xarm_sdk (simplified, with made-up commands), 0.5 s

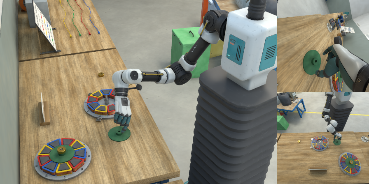R 489 -249 52, 40 -4 -92, 9 100 0, 45, tips 15 6 124, 15 87 125, 6 44 74, -10 40 66, -22 39 59. Base. Camera 1057 851 1093, -43 -70 -57, -85 52 0
arm.set_servo_cartesian([489.4, -248.9, 52.4, -180.0, 23.7, 174.8])
arm.set_gripper_position(394)
arm.move_thumb(15.1, 5.9, 124.4)
arm.move_index(15.0, 87.3, 125.4)
arm.move_middle(6.4, 43.6, 73.8)
arm.move_ring(-9.8, 40.4, 65.9)
arm.move_little(-21.6, 39.3, 59.3)
base.move(0.0, 0.0, 0.0)

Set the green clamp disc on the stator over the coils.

arm.set_servo_cartesian([490.5, -250.5, 50.1, -179.9, 23.7, 174.7])
arm.set_gripper_position(398)
arm.move_thumb(14.5, 5.5, 124.3)
arm.move_middle(6.4, 43.6, 73.9)
arm.move_ring(-9.9, 40.4, 66.0)
arm.move_little(-21.5, 38.8, 59.6)
base.move(-0.1, 0.0, 0.0)
